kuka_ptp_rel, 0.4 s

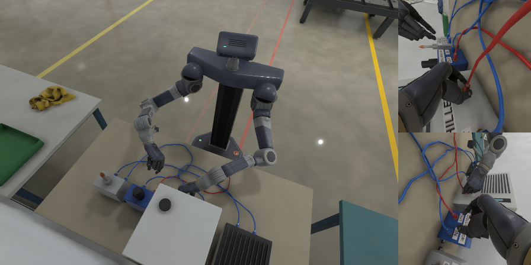R joints 45 69 -55 85 78 -70 -71, 622 -189 134, 64 -6 -77, 10 100 0, 16, tips 15 25 124, 15 69 125, 6 43 74, -10 40 66, -21 39 60. L joints 18 70 -66 64 72 -45 -73, 694 0 59, 72 -2 -70, 3 100 0, 8, tips 18 -30 124, 15 -62 126, 7 -45 63, -10 -43 55, -22 -42 51. Torso joints 464. Base. Camera 945 149 1058, -55 -19 -81, -37 93 4

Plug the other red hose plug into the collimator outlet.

R: PTP_REL {A1 2.99, A2 3.75, A3 0.37, A4 3.73, A5 2.51, A6 -5.41, A7 9.25}
L: PTP_REL {A1 1.26, A2 3.60, A3 -0.22, A4 3.71, A5 0.49, A6 -3.70, A7 5.70}
L: GRIP(17.0)
L: SET_thumb({thumb_x -2.2, thumb_y 4.0, thumb_z 1.0})
L: SET_index({index_x -0.1, index_y -4.5, index_z -0.1})
L: SET_middle({middle_x 0.1, middle_y 1.6, middle_z 6.9})
L: SET_ring({ring_x 0.2, ring_y 2.7, ring_z 8.1})
L: SET_little({little_x 0.4, little_y 1.9, little_z 5.5})
